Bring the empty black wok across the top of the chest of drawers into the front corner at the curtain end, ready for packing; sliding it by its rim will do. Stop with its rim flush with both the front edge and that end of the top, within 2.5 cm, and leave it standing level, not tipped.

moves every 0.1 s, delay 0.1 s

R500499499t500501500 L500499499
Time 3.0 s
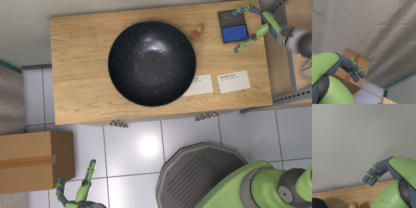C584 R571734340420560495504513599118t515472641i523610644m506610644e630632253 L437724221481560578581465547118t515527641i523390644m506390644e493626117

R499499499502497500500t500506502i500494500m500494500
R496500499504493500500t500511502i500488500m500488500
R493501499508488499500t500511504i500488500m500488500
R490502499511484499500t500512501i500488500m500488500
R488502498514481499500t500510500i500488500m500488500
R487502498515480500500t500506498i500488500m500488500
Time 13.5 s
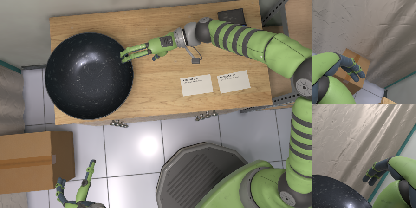C584 R486739317437577487425436484118t515473641i524610644m507611644e593654282 L437724221481560578581465547118t515527641i523390644m506390644e493626117

hold
hold
hold
hold
hold
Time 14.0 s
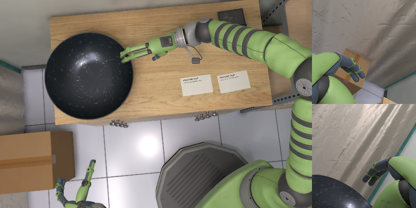C584 R486739317437577487425436484118t515472641i524610644m507611644e593654282 L437724221481560578581465547118t515527641i523390644m506390644e493626117

done
